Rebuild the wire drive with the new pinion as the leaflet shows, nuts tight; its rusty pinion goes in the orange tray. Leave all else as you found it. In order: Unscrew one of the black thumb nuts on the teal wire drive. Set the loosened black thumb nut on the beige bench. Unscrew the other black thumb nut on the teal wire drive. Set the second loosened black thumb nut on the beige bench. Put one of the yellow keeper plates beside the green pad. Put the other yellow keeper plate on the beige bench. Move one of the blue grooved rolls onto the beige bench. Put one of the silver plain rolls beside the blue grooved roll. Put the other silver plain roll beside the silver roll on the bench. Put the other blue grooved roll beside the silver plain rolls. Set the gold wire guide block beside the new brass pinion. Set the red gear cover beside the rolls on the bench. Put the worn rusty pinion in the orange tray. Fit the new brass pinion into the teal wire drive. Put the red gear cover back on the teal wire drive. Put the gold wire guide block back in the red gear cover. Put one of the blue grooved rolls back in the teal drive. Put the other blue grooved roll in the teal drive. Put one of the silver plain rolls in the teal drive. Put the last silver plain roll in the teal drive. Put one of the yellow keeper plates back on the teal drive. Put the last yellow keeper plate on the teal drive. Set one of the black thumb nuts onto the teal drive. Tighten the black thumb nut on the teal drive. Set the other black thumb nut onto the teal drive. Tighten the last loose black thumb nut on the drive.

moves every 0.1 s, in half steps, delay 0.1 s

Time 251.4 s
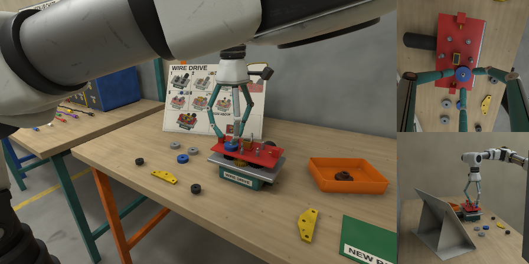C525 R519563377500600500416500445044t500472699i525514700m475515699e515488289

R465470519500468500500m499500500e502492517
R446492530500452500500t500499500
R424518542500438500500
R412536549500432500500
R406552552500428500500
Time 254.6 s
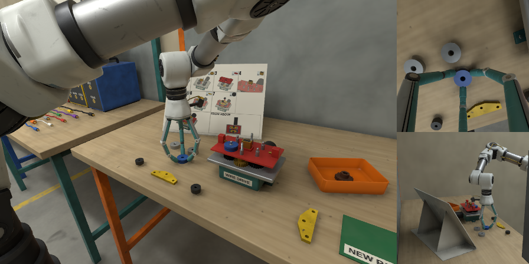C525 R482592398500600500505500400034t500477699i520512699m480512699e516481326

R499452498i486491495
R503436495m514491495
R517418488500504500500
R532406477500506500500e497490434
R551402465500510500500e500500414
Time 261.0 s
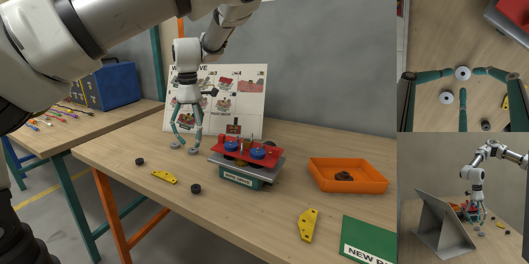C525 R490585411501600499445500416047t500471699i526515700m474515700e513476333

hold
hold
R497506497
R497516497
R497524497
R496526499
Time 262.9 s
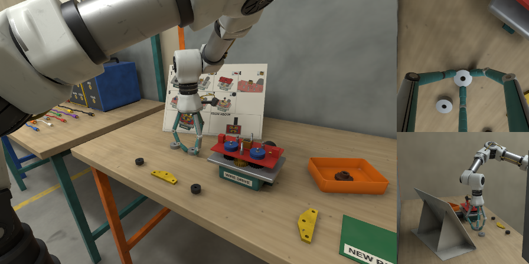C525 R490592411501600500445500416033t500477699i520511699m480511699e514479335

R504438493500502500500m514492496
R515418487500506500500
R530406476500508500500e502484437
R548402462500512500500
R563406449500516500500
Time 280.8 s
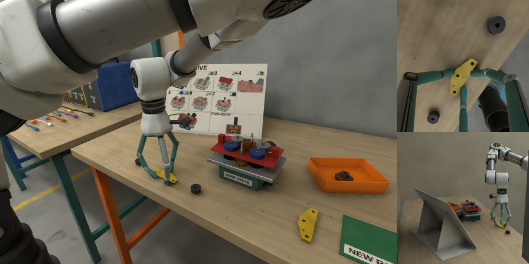C525 R469593375500600500442500418037t500473699i520513699m480513699e517482312

R502454500
R514436501
R530422503i499493499m501494499
R552410504e492508428
R573406505e492516428
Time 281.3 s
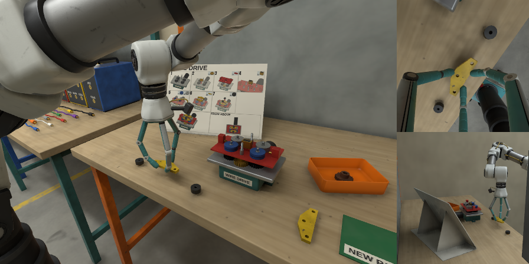C525 R472582376500600500442500418037t500473699i520512698m480513699e516480304

R591410505e493522435
R601418505e494520447
R608428505e495516462
R614436506e496510474
R618446507e499510487
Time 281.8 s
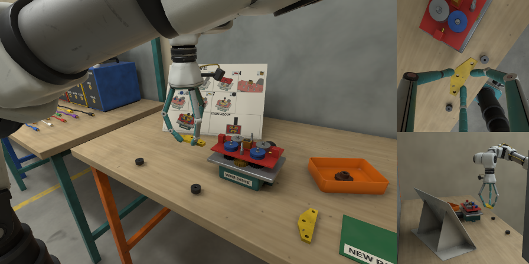C525 R493563377499600500442500418037t500473699i520512698m480513699e514483291

R619454507
R621468508
R618478507
R601500505
R579516504
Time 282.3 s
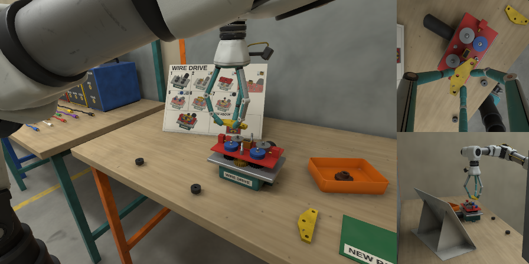C525 R521554379499600500442499418037t500473699i520512698m480513699e514483290

R547528501
R520530501
R504520501
hold
R496500499500502498500
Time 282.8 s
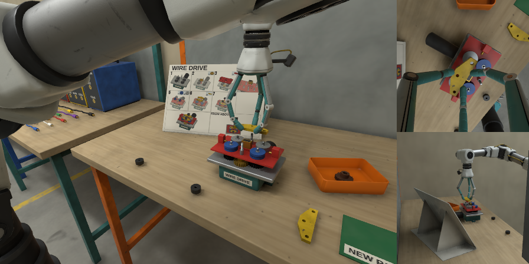C525 R532560380500600500442500418037t500473699i520512698m480513699e515484292

R496498499
hold
hold
R498504500
R498510500
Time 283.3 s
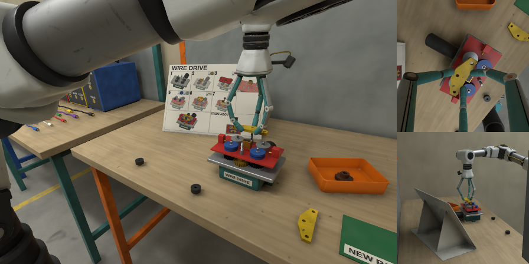C525 R532560380500600500442500419037t500473699i520512698m480513699e515484292

R498514500
R496514499m500493499
R496516499
R496518499
R498520500i494496498m506496498e504516499
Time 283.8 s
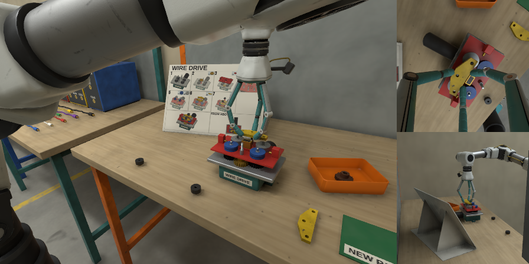C525 R532564380500600500442500419037t500473699i520512698m479512699e515485292

R498520500e504516499
R496514499e504514501
hold
Ri497494499m504494499
hold
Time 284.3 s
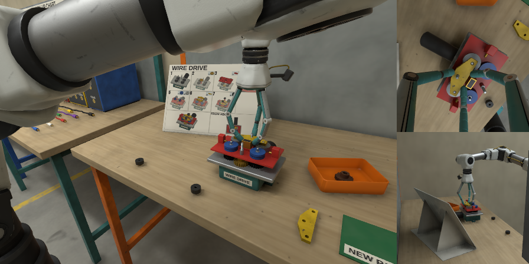C525 R532568380500600500442500419036t500473699i518513698m481513698e516487292

hold
Rt500504499i498497499m502497499
R498496500t500501500i499500500m500500499
Rt500499500i501501500m499501500
R498494500t500498500i502501500m498501500
R496486499t500498500i503501500m498501500
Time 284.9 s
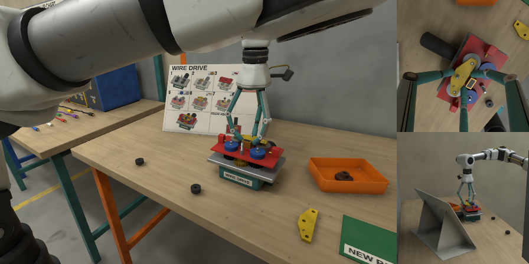C525 R532568380500600500442500419038t500472699i519514698m480514698e516487292

R496474499t500498500i503501500m497501500
R496460499t500494500i508503501m493503501
R499452498500498500500i508503501m492503501
R504452482500482500500
R513456464500460500500i503501500
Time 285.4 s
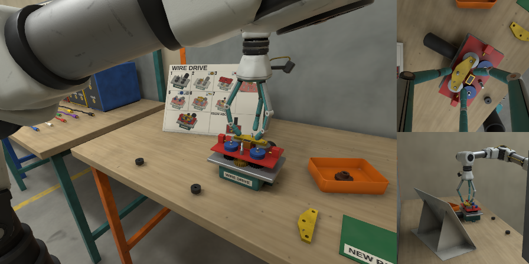C525 R532562380500600500442500419053t500466699i527517699m473517699e515486292

R523472438500436500500m498500500
R531488419500420500500
R537510404498412500500
R541522397498408500500
R541534395498408500500
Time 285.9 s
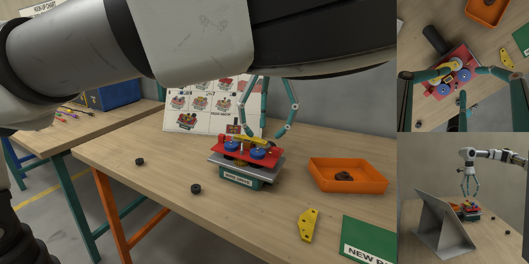C525 R538557366500600501487501401058t500465699i530518699m469518699e513494280

R539542396498410500500
R538552400499414498500
R536558406499418498500e471598450
R533564413498424500500e468588460
R528568422498432500500e469572466
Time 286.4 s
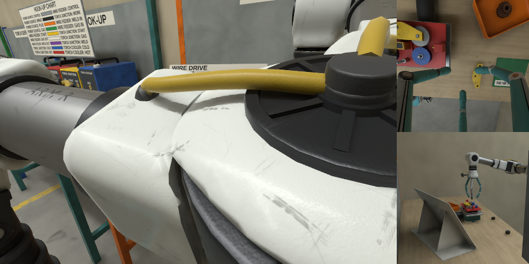C525 R549568343500600501553501415058t500465699i530518699m469518699e508518265

R520568441498446500500
R514564458499462498500
R508550475499480498500
R503536488
R499520496
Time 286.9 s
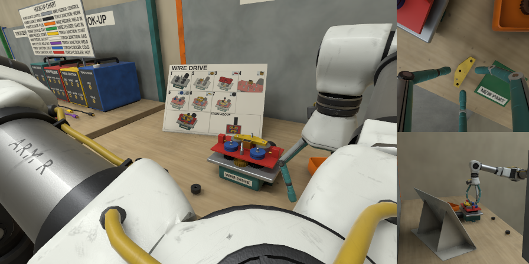C525 R554583330500600500581500442058t500465699i530518699m469518699e502531259

hold
hold
hold
R498508501
R496520499
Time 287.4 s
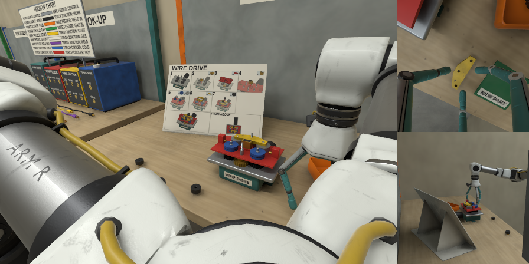C525 R554586329500600500582500442058t500465699i530518699m469518699e501532259

R496528499
R496528499
R498524500
R498520500
R498512500
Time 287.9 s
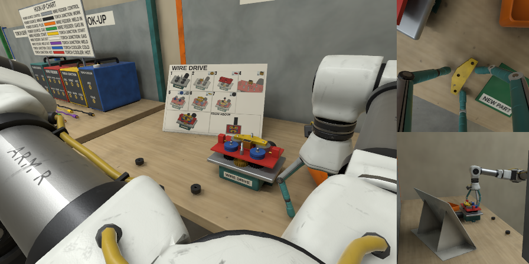C525 R554593329500600500582500442058t500465699i530518699m469518699e501533258

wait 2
R498500500i501499501m500500501
Rt500502501i499498501m502499501
R498498500t500504500i497497500m504498500
Rt500505500i496497500
Rt500506500i495497500m505497500
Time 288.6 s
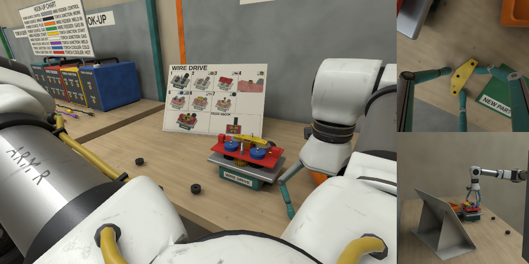C525 R554593329500600500582500442053t500468700i528516699m471517699e501533258

Rt500505500i496498500m504498500
Rt500505500i496498500m504498500
R496500499t500505500i496498500m504497500
Rt500501500i496497500m504497500
Ri501500500m504497500
Rt500504499i497497499m503497499
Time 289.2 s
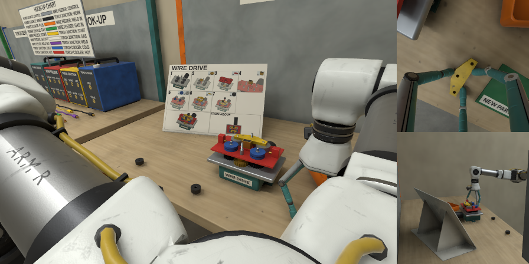C525 R554593329500600500582500442042t500472700i523514700m477514700e501533258

Rt500509498i491495498m508495498
Rt500510497i490494497m509494497
Rt500510498i493494498m507494498
Ri497494498m503494498
Ri498493499m502493499
hold
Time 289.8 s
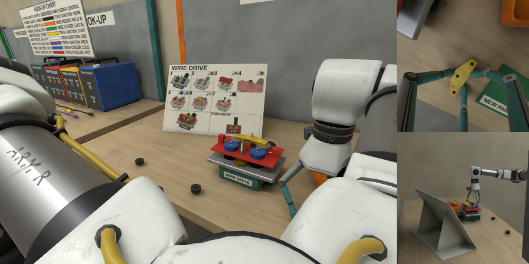C525 R554593329500600500582500442035t500474699i518513698m482513698e501533258

hold
R498492500
R498484500i499492499m502493499
R496472499
R493460503500496500500
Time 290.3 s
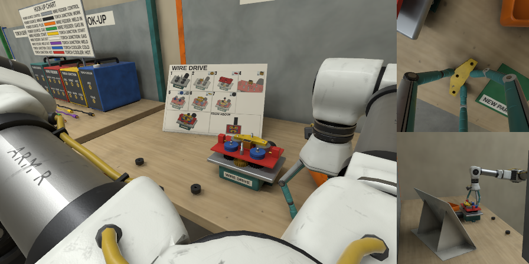C525 R554593329500600500582500442035t500473700i518513699m482512699e501533258

R490444508500486500500m500493499
R488430518500474500500
R478416532500458500500
R467410546500444500500i494495498m506495498
R457408560500432500500
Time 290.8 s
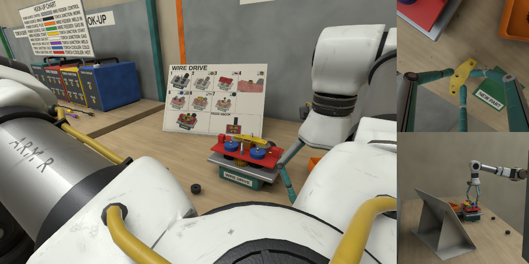C525 R552580332500600500589500455035t500473700i519512699m481512699e503529260

R451412571498426500500
R446422580500420500500
R443430585500416502500
R441440587500410502500
R440448591500408500500
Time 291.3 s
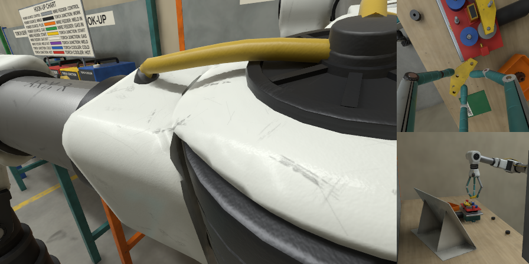C525 R542562348501600499599499512034t500473700i517513698m483513698e510511268

R440462591502410500500e518428556
R443476585501414502500
R451498571501428502500
R463516553502446500500
R476526531502468500500
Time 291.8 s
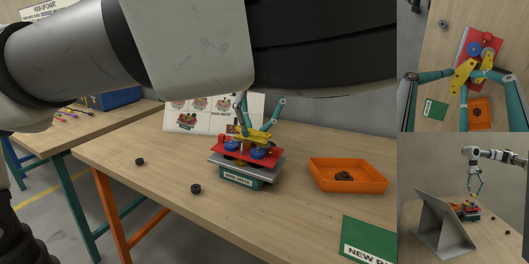C525 R529555368500600499569500573034t500473700i517513698m483513698e514493281

R487528513
R495518503
hold
hold
hold
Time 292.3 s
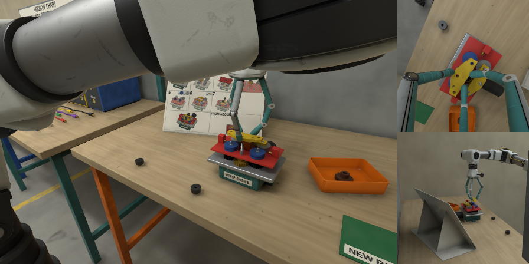C525 R526560372500600500558500582034t500473700i517513698m483513698e514491284

R496504499
R495510497
R495514497
R496514499
R498516500
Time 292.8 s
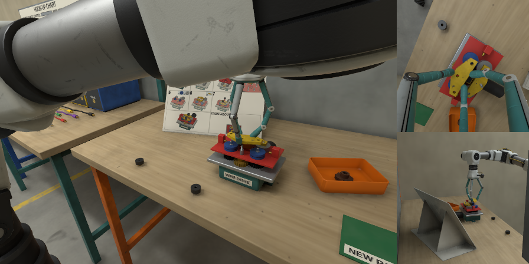C525 R526562372500600500558500582034t500473700i517513698m483513698e514492283

R498518500
R498522500
R496520499
R496514499
hold
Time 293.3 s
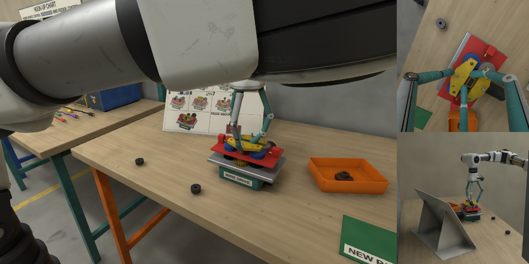C525 R526567372500600500558500582034t500473700i517513698m483513698e514493283

hold
hold
Rt500507498i496496499m504496499
R498496500t500502500i499499500m501499500
Rt500499500i501500500m499500500
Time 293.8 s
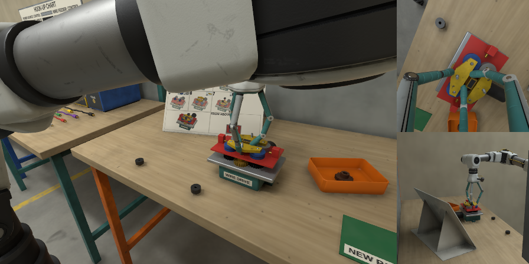C525 R526568372500600500558500582035t500473700i518513699m482513698e515494283

R498494500t500499500i501500500m499500500
R496486499t500498500i502501500m498501500
R496476499t500503499i500497500m499498500
R496464501t500508498i495494499m505494499
R494458501t500510498i492493498m509493498
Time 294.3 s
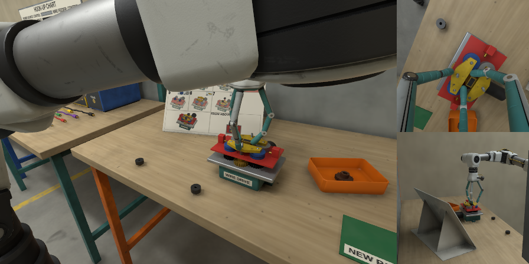C525 R526565372500600500558500582036t500473699i519512699m480513699e514493283

R480460506t500500501i503502501m497501501
R462468512
R436480518t500496501
R416490526e503486515
R399500530i501500500e504484526
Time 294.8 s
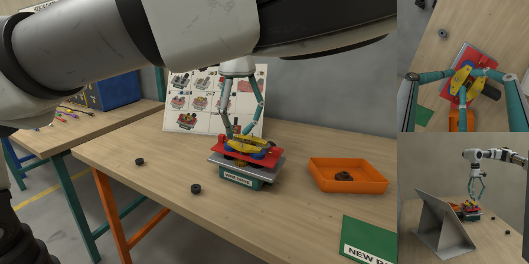C525 R519559374500600500558500582036t500475700i521512700m479512699e514489285

R387508533
R381516534
R381520536
R381524534
R383526534e501468568
